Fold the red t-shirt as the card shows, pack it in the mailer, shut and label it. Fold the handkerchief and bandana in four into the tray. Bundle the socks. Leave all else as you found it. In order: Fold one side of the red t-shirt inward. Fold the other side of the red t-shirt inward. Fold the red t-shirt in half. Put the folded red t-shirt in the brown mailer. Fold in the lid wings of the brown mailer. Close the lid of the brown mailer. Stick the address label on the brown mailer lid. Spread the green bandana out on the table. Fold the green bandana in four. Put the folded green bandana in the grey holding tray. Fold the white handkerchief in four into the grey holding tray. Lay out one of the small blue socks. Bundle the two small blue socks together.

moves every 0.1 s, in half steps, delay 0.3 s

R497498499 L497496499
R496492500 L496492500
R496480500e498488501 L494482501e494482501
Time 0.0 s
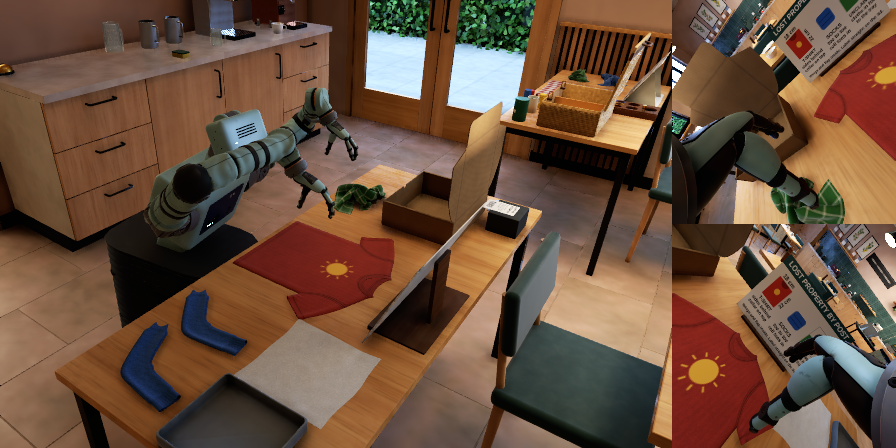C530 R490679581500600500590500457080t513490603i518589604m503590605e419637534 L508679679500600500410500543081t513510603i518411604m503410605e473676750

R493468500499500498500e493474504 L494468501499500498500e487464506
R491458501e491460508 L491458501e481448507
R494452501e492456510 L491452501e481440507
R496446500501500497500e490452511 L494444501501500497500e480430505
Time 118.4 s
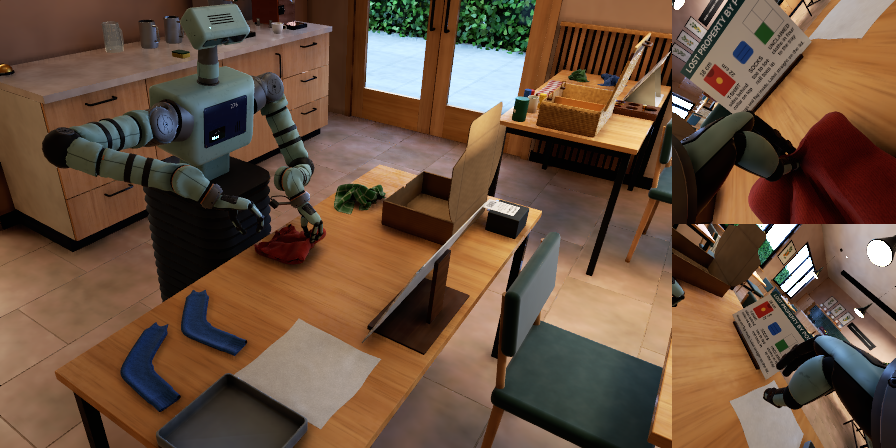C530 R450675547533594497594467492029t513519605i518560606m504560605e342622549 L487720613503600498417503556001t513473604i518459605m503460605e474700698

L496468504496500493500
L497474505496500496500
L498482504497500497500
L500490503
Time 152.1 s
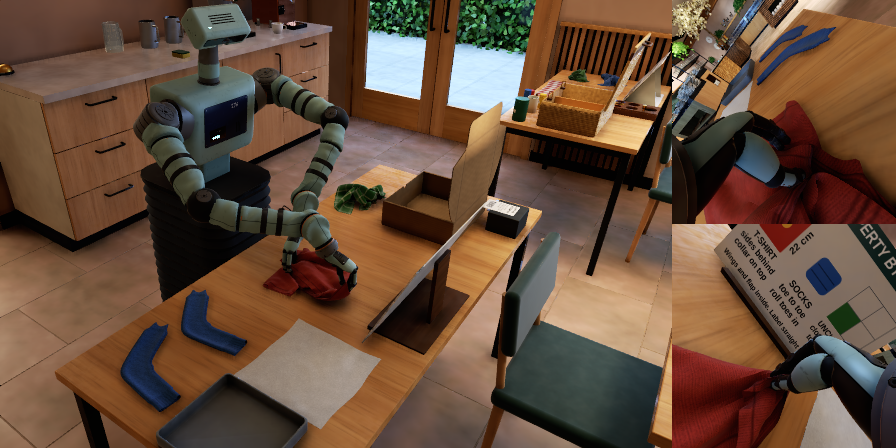C530 R512724553500600500591500459000t511534605i519542605m503543606e417667563 L471734593500600500528500596034t513485605i518438605m503438605e502643666

Lt500495500i500505500m500506500
Lt500495500i500505500m500506500
Lt500495500i500505500m500506500
Lt500495500i500506500m500506500
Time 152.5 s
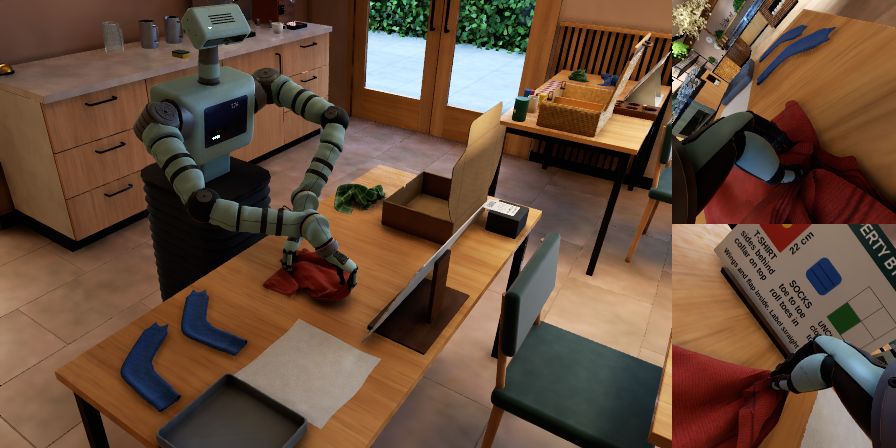C530 R512724553500600500591500459000t511534605i519542605m503543606e417667563 L471734593500600500528500596024t513480605i518444605m503444606e502643666

Lt500494500i500506500m500506500
Lt500494500i500506500m500506500
Lt500494500i500506500m500506500
Lt500493499i500506499m500507499
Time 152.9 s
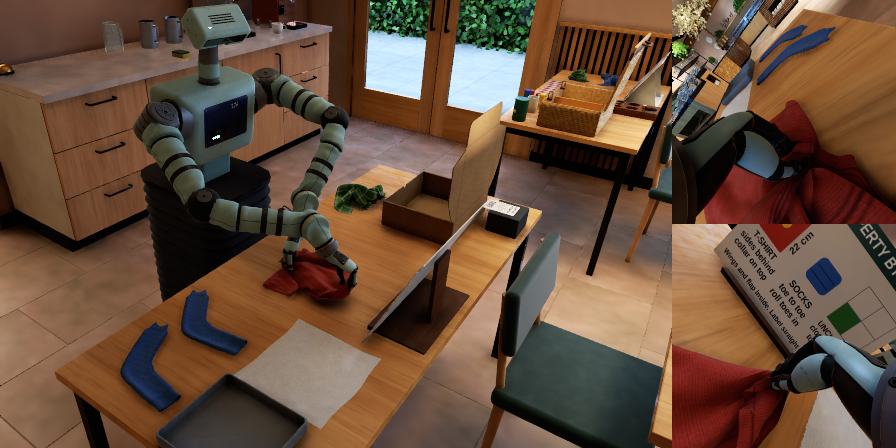C530 R512724553500600500591500459000t511534605i519542605m503543606e417667563 L471734593500600500528500596012t513475605i518450606m503451606e502643666

Lt500493499i500507498m500507499
Li500507498
Lt500497499
Lt500492498i499504499
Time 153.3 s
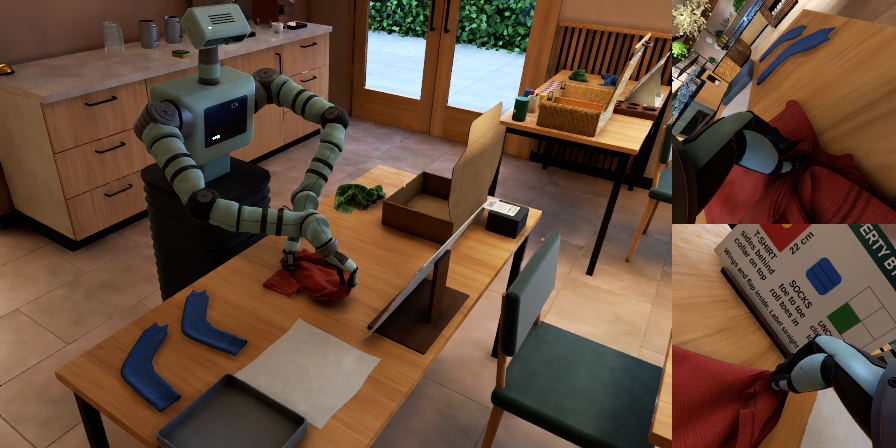C530 R512724553500600500591500459000t511534605i519542605m503543606e417667563 L471734593500600500528500596002t513471605i518455606m503457607e502643666

Lt502478492i498511495m502510495
Lt504465484i497519490m502513492
Lt505460478i497523487m501516490
hold
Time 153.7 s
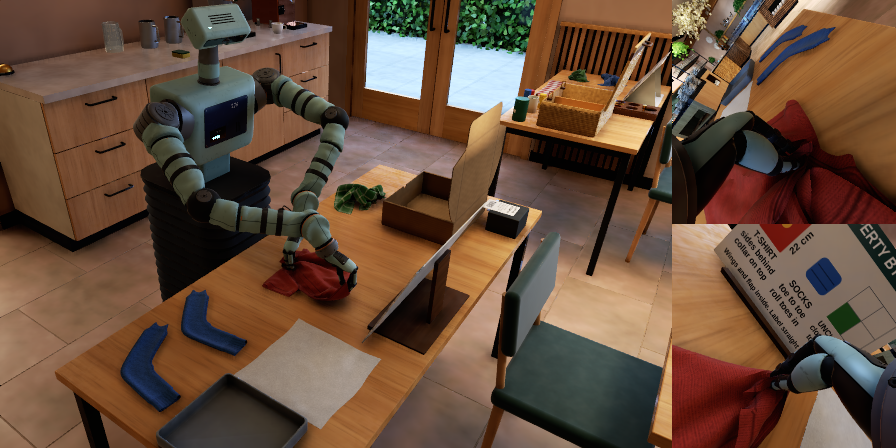C530 R512724553500600500591500459000t511534605i519542605m503543606e417667563 L471734593500600500528500596001t513472606i518457606m503458607e502643666

Li497523487
hold
hold
R499496501 Lt506461478
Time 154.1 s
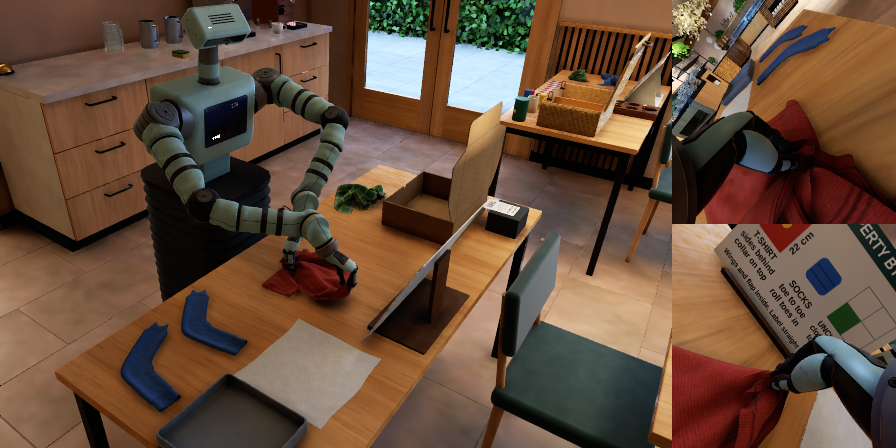C530 R512724553500600500591500459000t511534605i519542605m503543606e417667563 L471734593500600500528500596000t512469605i518458605m503459607e502643666

hold
hold
hold
hold
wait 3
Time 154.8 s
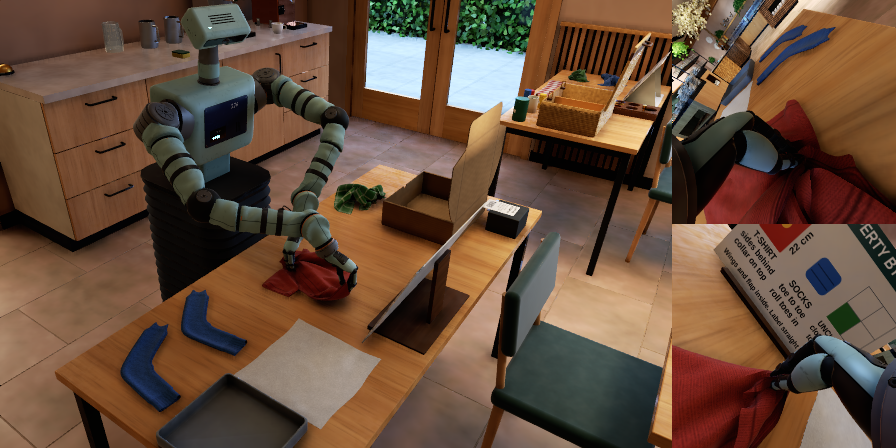C530 R512724553500600500591500459000t511534605i519542605m503543606e417666563 L471734593500600500528500596000t512470605i518458605m503459607e502643666

hold
L501486504
R497492503 L504474507500498500500
R496490501 L508462509500494500500
R496490501 L509452510499492501500i497524486
R494490502 L515448514499492501500
R493488501 L519448515500490500500
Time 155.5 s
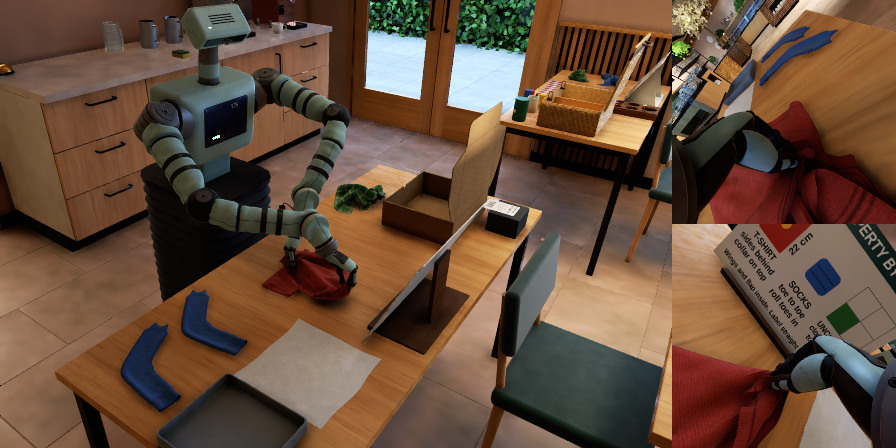C530 R512723553500600499591500459000t511534605i519542605m503543606e417666563 L472729594500600500526500597000t512469605i518458605m503459607e504640667

R493488501 L523452517500488500500
R494488500 L526458517500486500500
R496488501 L530464519501486501500
R496486501 L536464519501486501500
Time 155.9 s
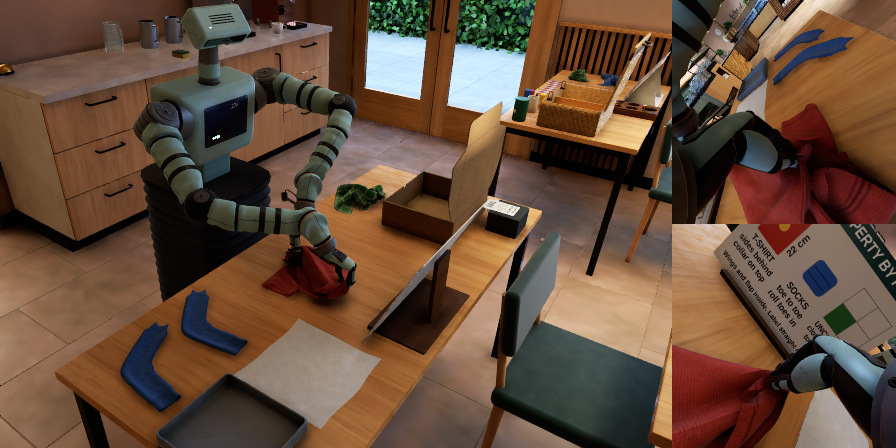C530 R510722553500600500591500459000t511534605i519542605m503543606e415666561 L478718597500600499517501599000t512469605i518458606m503459607e509633673

R494488502 L541464519500484500500
R494488502 L546466521500482500500
R494488500 L548468521500480500500e510470526
R494486500 L551470521501480499500e508470525
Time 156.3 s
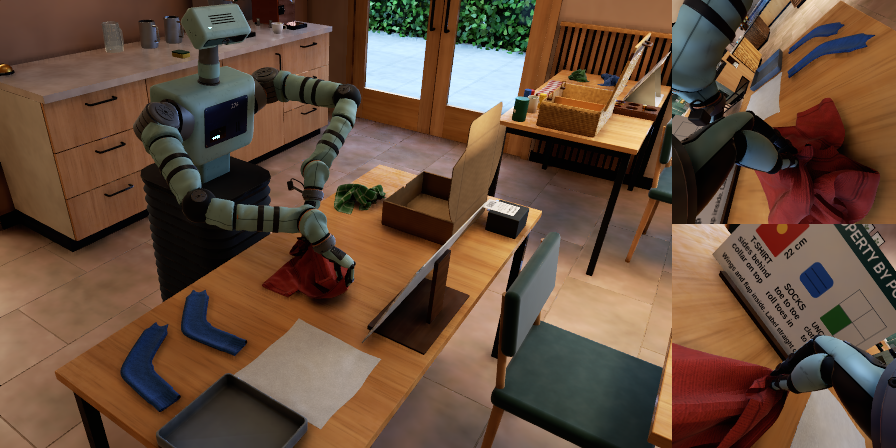C530 R510720553500600500591500459000t511534605i519542605m503543606e414665560 L485711600499600499506501600000t512469605i518458605m503459607e513627680

R494486502 L554472522501480499500e508476527
R496488501 L555474520500478500500
R494488500 L557476519500478500500
R493490501 L557480519501478499500
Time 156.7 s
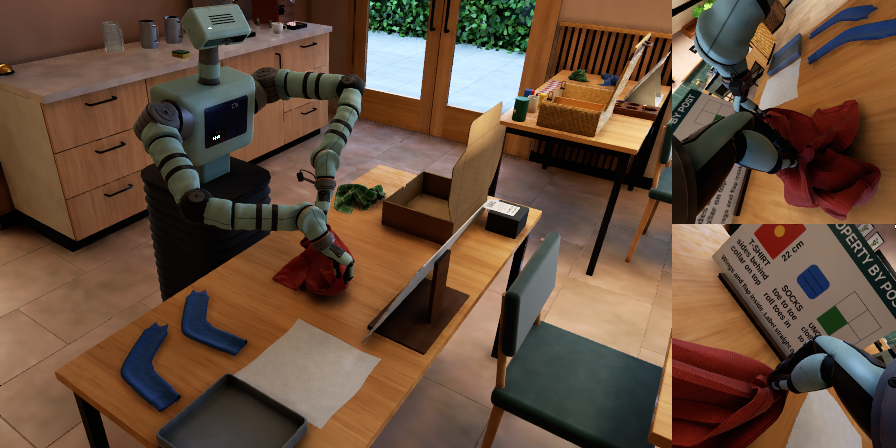C530 R509718553500600500591500459000t511534605i519542605m503543606e413665559 L497705604500600500491500600000t512469605i518458605m503459607e515621687

R494490500 L557484516500478497500
R494490500 L556488515500478500500
R496490501 L552492513500478500500
R494492500 L550496511500478497500
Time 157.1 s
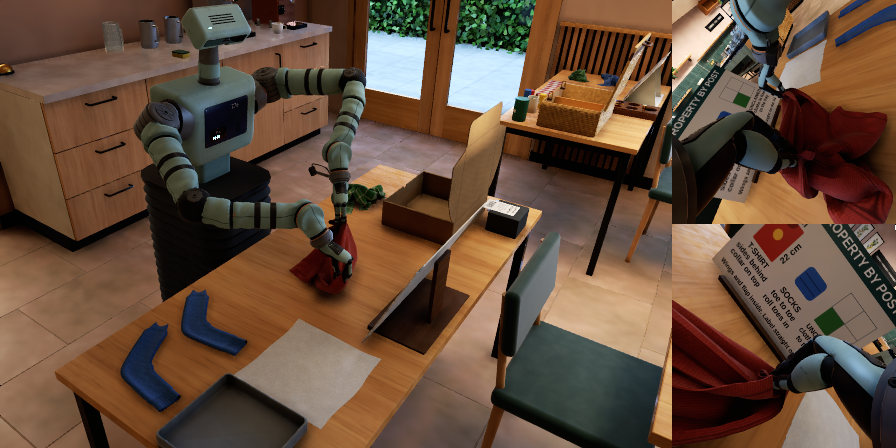C530 R508716553500600500591500459000t511534605i519542605m503543606e412664558 L510701608500600500474500597000t511468605i518458605m503458607e517618693

R494492500 L550502509501478499500
R494492500 L551508506501476499500
R493492498 L552514504500476497500
R495494497 L552518504499476499500m502518489
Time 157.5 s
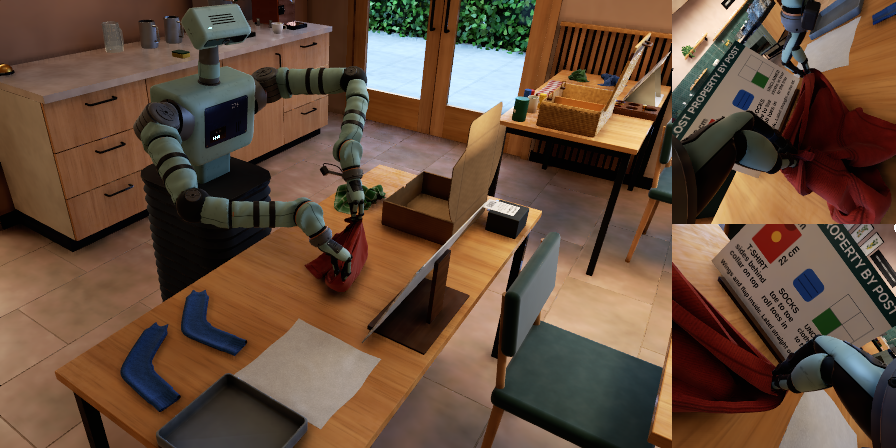C530 R508714553500600500591500459000t511535605i519542606m503543606e412664558 L522701610499600500458500591000t511468605i518459605m503457607e517619695

R495494497 L554522503499476499500e498520483
R493492498 L554526503501476499500
R492494497 L551526503501476499500
R492496494 L548526503500478497500
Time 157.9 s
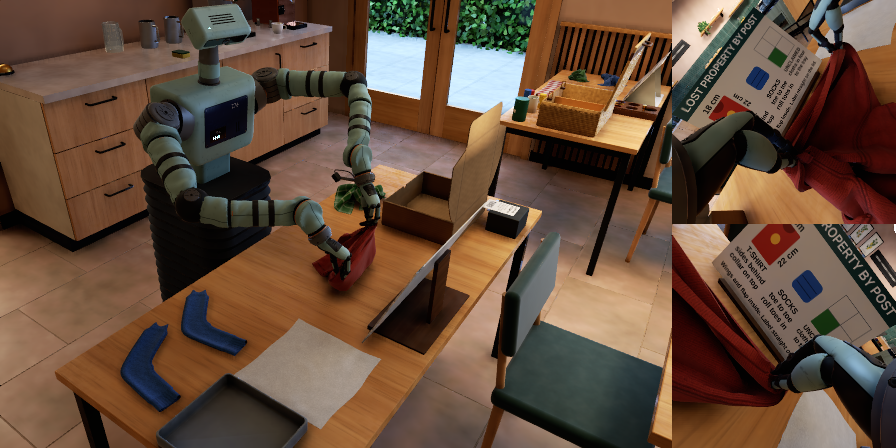C530 R507713553501600500591500459000t512535605i519542606m504543606e411664557 L535706610499600499441500581000t510466605i518459605m503456608e517623693

R492496494 L537522502502482496500
L528514504502486496500
Rm501486491 L517508507
hold
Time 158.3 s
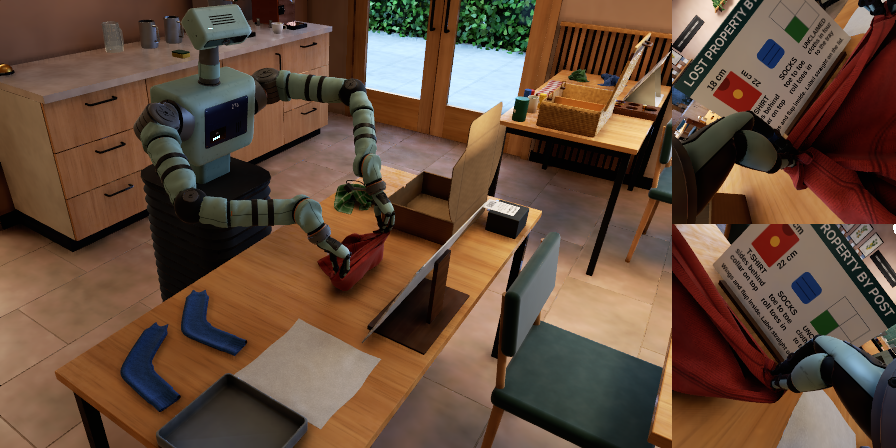C530 R507713553501600500591499459000t512535605i519543606m504544607e411663557 L543711609499600499431500573000t510467605i518459605m503456608e516628689

hold
hold
hold
hold
hold
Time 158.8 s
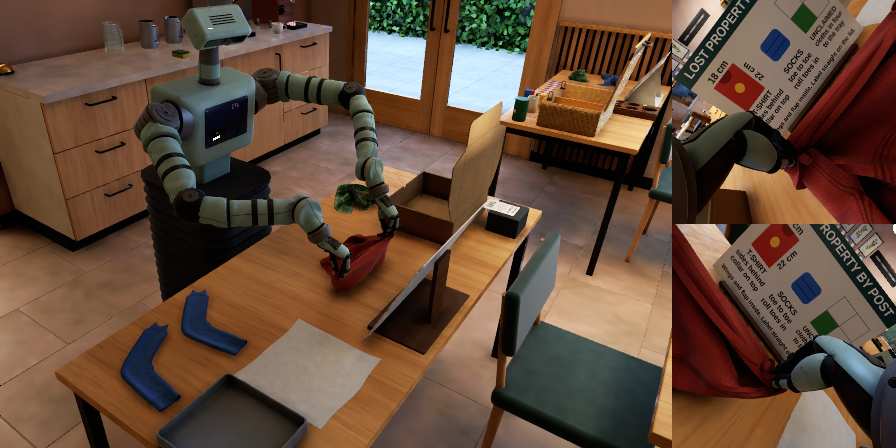C530 R507713553501600501591499459000t512535605i519543606m503544607e411663557 L545713608500600499430500571000t510467605i518459605m503456608e516629688

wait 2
R495502494 L501502504
R497508497 L500508500
R501514499 L500516497
R504518499 L500520494
R503524497 L502522496
R500528494 L504524499
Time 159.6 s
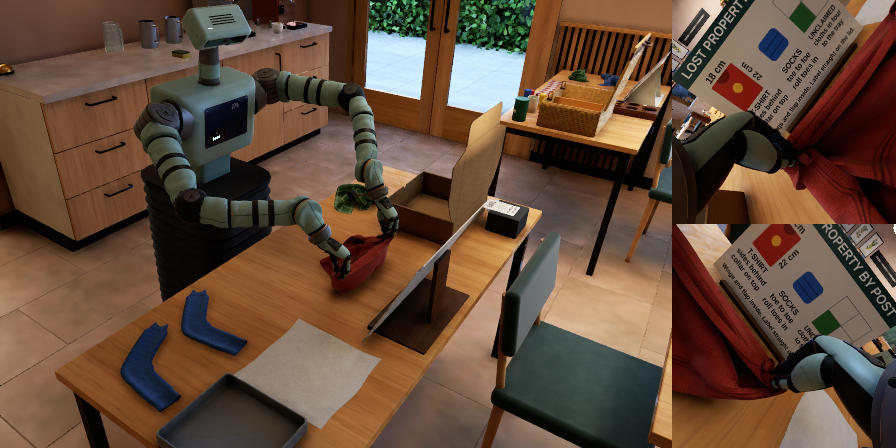C530 R508715554501600500591500459000t512535605i519543606m503544607e412664558 L544715607500600499429500571000t510467605i518459605m503456608e515631686

R500528494499502501500 L506524500i497522487
R500530494 L506526500
R502532493 L507526502
R502532493 L506524500
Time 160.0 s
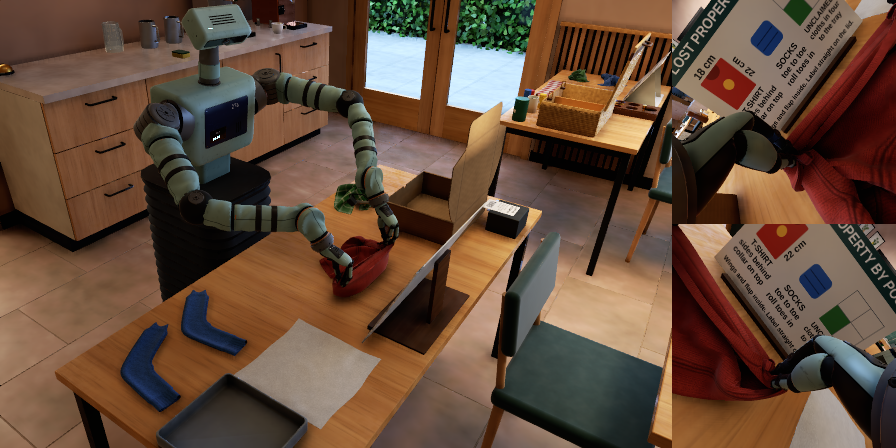C530 R509721553500600500591500458000t512535605i519543606m503544607e414667560 L545720606500600500429500571000t509467605i518459605m503456608e514636684

R502530493 L506522500
R500526494 L506518500
R499520496 L505514503
R499514496 L503510503
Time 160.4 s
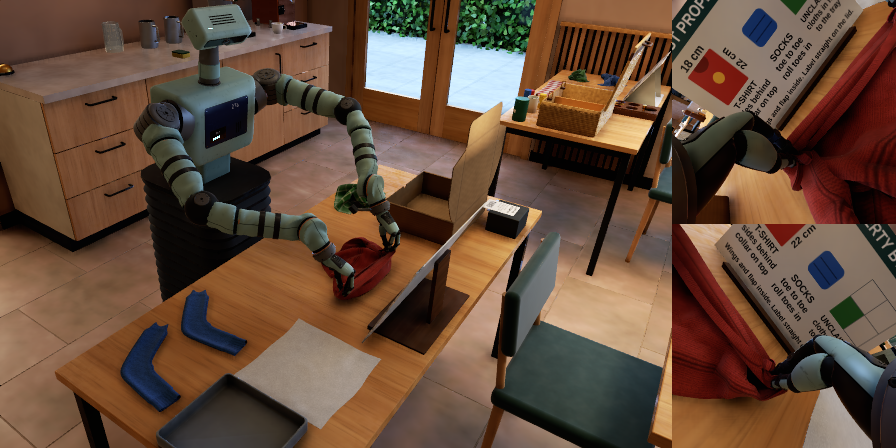C530 R511728552500600500591500458000t512535605i519543606m503544607e416669564 L546726605500600500429500571000t509467605i518459605m503456608e512641681

R496508496
hold
L500498506
hold
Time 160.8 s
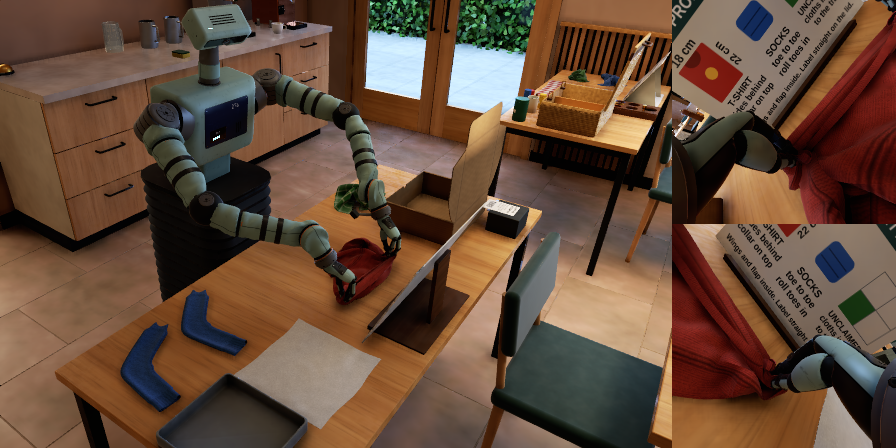C530 R511732552500600500591500458000t512535605i519543606m503544607e418670565 L547729604500600500429500571000t509466605i518460605m503456608e511644680

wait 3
R496498498t506536480i495475486m502487492 L498498504500500500500t508466480i497521488m502518489
R496498501500498500500t504520490i498488494m501497496 L497498503t506481491i499508496m501505495
R496498501t501494499i499511501m501511498 Lt503507500i500485502m500488498
Rt501480499i499520500m500519499 Lt503522501i500476501m500482499
Rt500476499i497523499m501516499 Lt504524500i499477500m500479498
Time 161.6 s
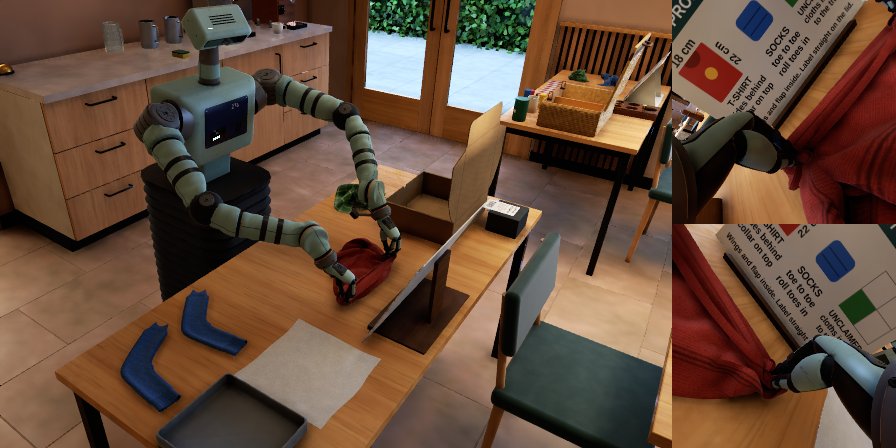C530 R511732552500600500591500458000t512535605i519543606m502544607e418670565 L547729604500600499429500571000t509466605i518460605m503456608e511644680

Ri498517499m501514500 Li499484499m500485498
Rt500492500i498507499m501506500 Lt500507499i499493499m500494498
Lt500501500i500498500
Lm500501500
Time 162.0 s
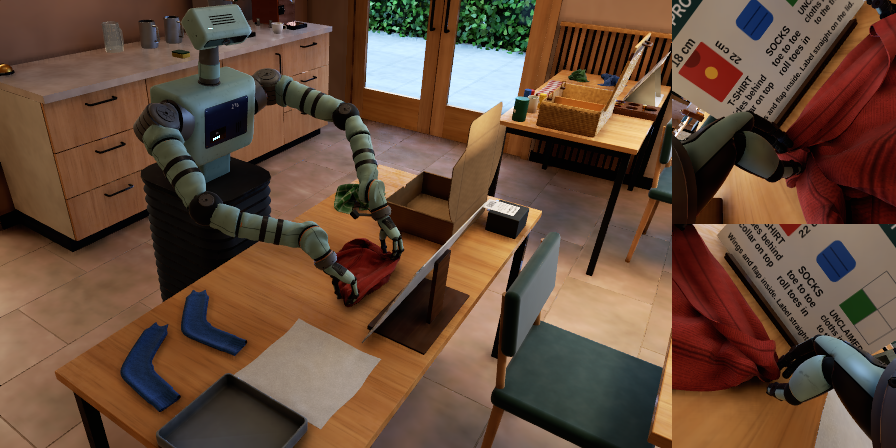C530 R511733552500600500591500459036t513515604i519564605m503563605e417670565 L547729604500600500429500571040t513487605i518436606m504434606e511644680

R499494501 L496496501t500499500
R499484501 L496486501
R497472503 L497474503e501482499
R497460503 L498464504e504474502
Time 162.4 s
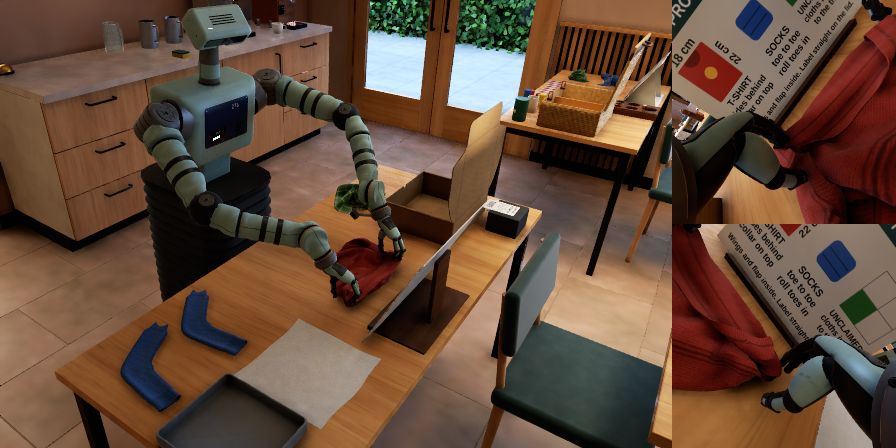C530 R511732552500600500591500459040t513513605i517566605m504566605e418670565 L547729604500600500429500571042t513488604i518434605m503433605e511644680

R496452501 L497456505e507470507
R494454500 L500454508
R493456498e495478483 L501454510
R485460498500498500500 L501456516501502501500
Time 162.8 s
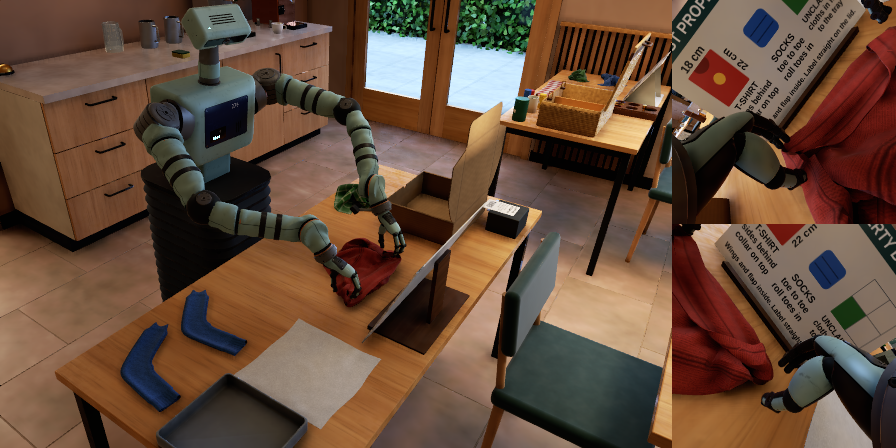C530 R511725552500600500591500459040t513513605i517566605m504566605e416667563 L547722604500600499429501571042t513488604i518434606m503433605e513638682

R476464500500494500500 L500458524501504501500
R467466500500492500500 L497458532499508501500
R459470502500492500500 L495462539500510500500
R449472503500490500500 L496464547500510500500
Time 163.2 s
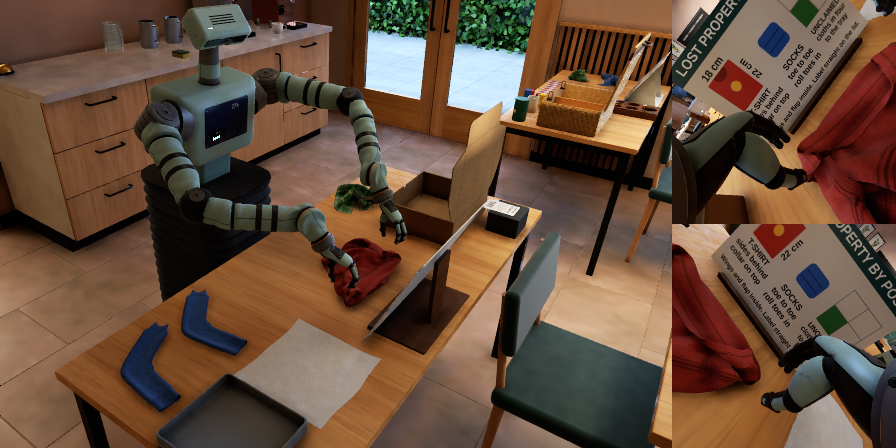C530 R508717551500600500592499461040t513513605i517566605m504566605e412664558 L548713608500600500430500572042t513488604i518434606m503433605e516631687

R442474501501488501500 L497468554500512500500
R433478500501486501500 L497470559501514501500
R428482500501484501500 L496472565501514501500e504466555
R428486500500484503500 L495478566500514500500
